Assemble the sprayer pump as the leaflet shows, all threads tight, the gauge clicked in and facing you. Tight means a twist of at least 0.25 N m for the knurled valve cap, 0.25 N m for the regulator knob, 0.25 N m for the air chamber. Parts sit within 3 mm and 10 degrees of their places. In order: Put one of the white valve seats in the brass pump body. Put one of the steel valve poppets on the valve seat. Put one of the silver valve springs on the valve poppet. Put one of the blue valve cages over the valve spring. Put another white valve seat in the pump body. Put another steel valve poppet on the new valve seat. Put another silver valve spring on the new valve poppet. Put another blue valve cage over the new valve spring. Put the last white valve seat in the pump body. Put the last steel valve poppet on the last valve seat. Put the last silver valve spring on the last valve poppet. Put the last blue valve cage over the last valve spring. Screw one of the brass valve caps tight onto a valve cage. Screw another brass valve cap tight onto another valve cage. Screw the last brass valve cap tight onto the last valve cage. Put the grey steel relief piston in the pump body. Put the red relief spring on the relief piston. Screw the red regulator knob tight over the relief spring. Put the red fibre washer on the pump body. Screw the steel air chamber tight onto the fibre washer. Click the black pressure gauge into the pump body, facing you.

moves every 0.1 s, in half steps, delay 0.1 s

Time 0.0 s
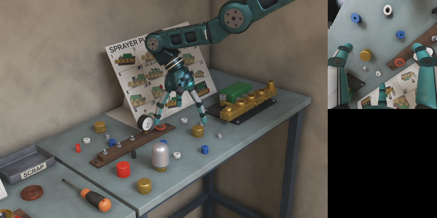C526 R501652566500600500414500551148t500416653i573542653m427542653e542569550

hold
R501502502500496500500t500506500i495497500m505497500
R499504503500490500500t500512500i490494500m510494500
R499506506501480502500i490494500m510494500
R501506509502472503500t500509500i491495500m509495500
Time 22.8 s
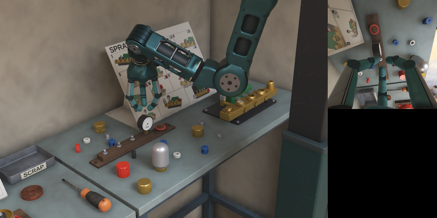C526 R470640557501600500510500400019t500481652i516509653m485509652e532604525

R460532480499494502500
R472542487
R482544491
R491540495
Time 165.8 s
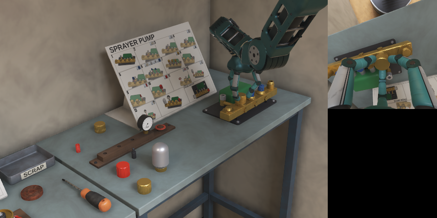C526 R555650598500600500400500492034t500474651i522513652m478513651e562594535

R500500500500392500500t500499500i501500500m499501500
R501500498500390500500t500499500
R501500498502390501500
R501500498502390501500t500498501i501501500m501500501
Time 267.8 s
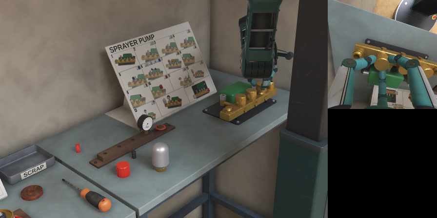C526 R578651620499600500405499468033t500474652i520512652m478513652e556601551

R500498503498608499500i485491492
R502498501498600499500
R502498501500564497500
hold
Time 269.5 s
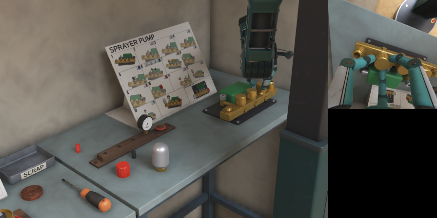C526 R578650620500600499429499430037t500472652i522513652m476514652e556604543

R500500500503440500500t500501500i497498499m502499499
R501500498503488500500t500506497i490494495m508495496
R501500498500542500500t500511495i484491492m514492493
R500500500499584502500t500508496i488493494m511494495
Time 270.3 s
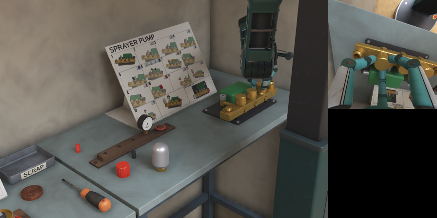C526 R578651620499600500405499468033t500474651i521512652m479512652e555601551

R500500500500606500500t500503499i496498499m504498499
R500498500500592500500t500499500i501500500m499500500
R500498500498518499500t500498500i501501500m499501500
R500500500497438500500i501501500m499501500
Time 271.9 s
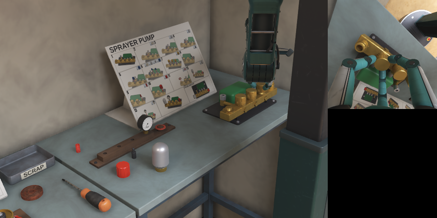C526 R578651620500600500425500434033t500474652i521512652m479512652e556603545

R500498500500608500500t500511496i485491493m515491493
R500498500500606500500t500509496i488493494m512493494
R500498500500606500500t500503499i496498498m504498498
R500498500498592499500t500499500i501500500m499500500
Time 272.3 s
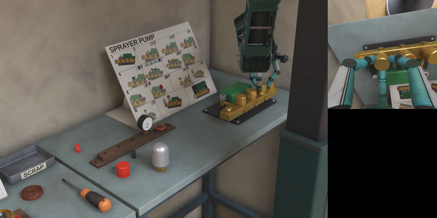C526 R578651620499600500400499508032t500475652i520512652m479512652e556599557

R500498500498518499500t500498500i501501500m499501500
R500498500500438500500t500498500i502501500m499501500
R500498497500400500500t500497500m498501500
R500500497500392500500t500498500
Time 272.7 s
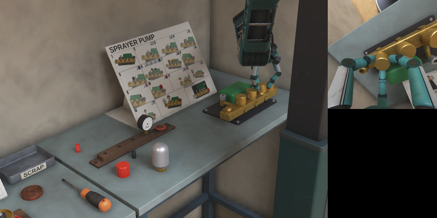C526 R578651620500600500400500503037t500472652i523513652m477513652e555600554

R500500500500392500500t500499500
R502500501502394501500t500502500i498499500m502499500
R502500501502394501500t500504500m504498500
R500500500503402500500i498499500
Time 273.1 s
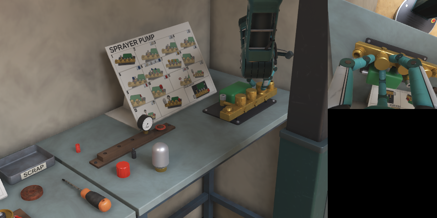C526 R578651620500600499429499430038t500472652i523513652m476514652e556604543

R500500500503440500500t500504500i500500501
R501500498502486501500t500503499i493496498m505497498
R501500498500540500500t500508497i487492494m512493495
R500502500500584500500t500508496i486492493m513493494
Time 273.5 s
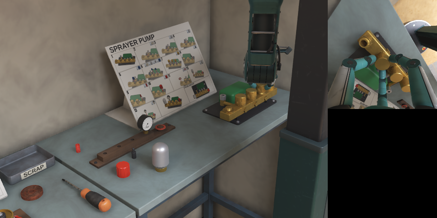C526 R578651620500600500454500411034t500474652i522512653m478513653e557604541

R499500502500604500500t500510496i487493494m514492494
R500500500500606500500t500511496i486492494m515491493
R500500500498606499500t500513495i484491492m516490492
R500500500498608499500t500514495i483490492m518489491
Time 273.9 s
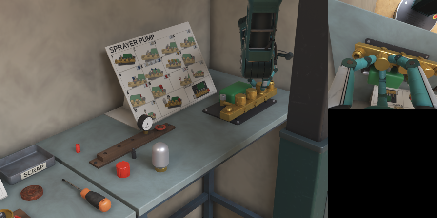C526 R578651620499600501405500468032t500474652i520512652m479512652e555601551

R500500500498606499500
R500498500500598500500
R502498501500562500500m518489491
R503498500497522500500
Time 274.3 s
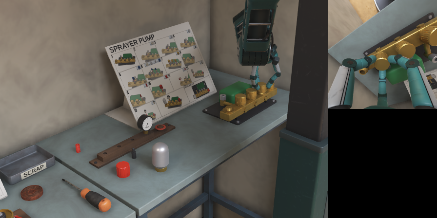C526 R578651620500600501409500540032t500475652i520512652m479512652e556596562

hold
hold
Rt500510496i487492494m514492494
R501500498502492501500t500503499i495497498m505497498
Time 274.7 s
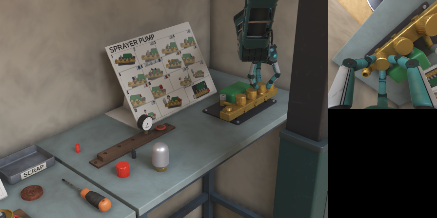C526 R578651620500600499410500544032t500475652i521512652m479512652e556596563

R500500500502454501500t500499500i501500500m499500500
R500500500500414500500t500499500m499501500
R501500498500396500500t500498500i501501500m498501500
R500500500500394500500t500498500i502501500m498501500
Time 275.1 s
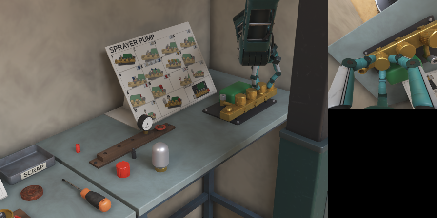C526 R578651620500600499400500503036t500473652i522513653m477513653e556600554

R500500500503394500500t500498500
R500500500503394500500t500502500i498499500m503499500
R500500497502394501500i496497499m504498499
R501500498502402501500t500508498i489493496m511494496
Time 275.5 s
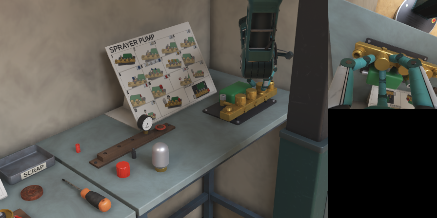C526 R578651620500600499429499430037t500472652i523513653m477513653e556604543

R502498501503440500500t500513495i483490492m516491492
R502498501501486498500t500514494i483490491m517490491
R500500500500542500500
R500500500500584500500
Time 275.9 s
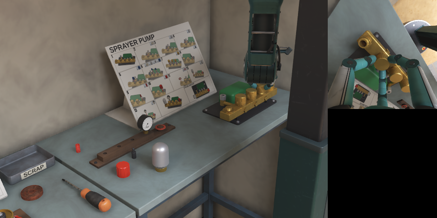C526 R578651620500600499453500412032t500474652i520512652m479512652e557604541

R500498500500602500500m516491492
R500498500500606500500
R500498500500606500500
R500498500498606499500t500509497i488493495m512493495
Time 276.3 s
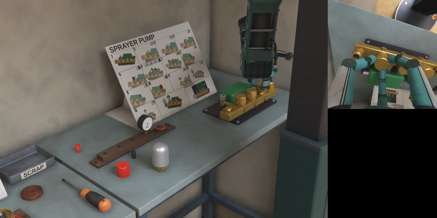C526 R578651620499600500405499468032t500474652i520512652m479512652e555601551

R502498501498606499500t500503499i496498499m504497499
R502498501500592500500t500499500i501500500m499500500
R501498498500518500500t500499500
R501500498499438502500t500498500i501501500m499501500
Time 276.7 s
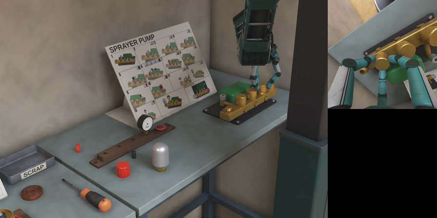C526 R578651621500600501406500535035t500473652i522513653m478513652e556598560

R500500497500400500500t500498500m499501500
R498500499500394500500
R500500500500394500500t500500499i500500499
R500500500502392501500t500502500i498499500m502499500
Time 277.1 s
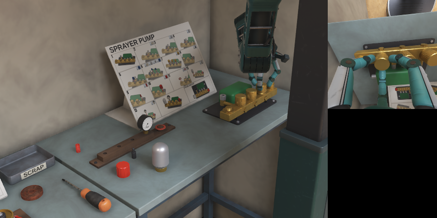C526 R578651620500600499407499464038t500471652i523513653m476514652e556602548

R500500500502392501500t500503501m503498500
R502500501503402500500
R502500501503440500500t500501500i497498499m503498499
R500500500503486500500t500506497i489494495m509495496
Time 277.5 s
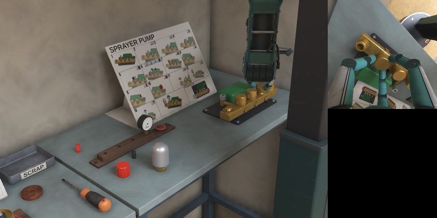C526 R578651620500600499455499411036t500473653i522513653m477513653e557604541

R500500500502540501500t500510495i484491492m515491493
R500500500500584500500t500508496i488493494m512493494
R500500500500602500500
R500498500500606500500t500509497i487492494m513492494
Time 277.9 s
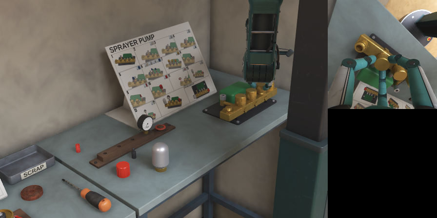C526 R578651620500600500425500433033t500474651i521512652m479512652e556603545

R500498500500608500500t500510496i485491493m515491493
R500498500498606499500t500508497i488493495m512493495
R500498500498606499500t500503499i496498498m504498498
R500498500498592499500t500499500i501500500m499500500
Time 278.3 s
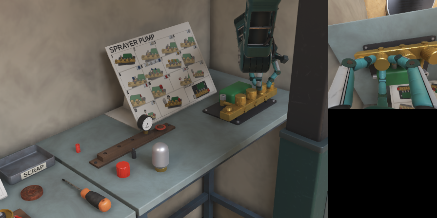C526 R578651620500600500400500508033t500474651i520512652m479512652e556599558

R500498500500518500500t500498500i501501500m499501500
R500498500500438500500t500498500i501501500m499501500
R500500497500400500500
R500500497500392500500
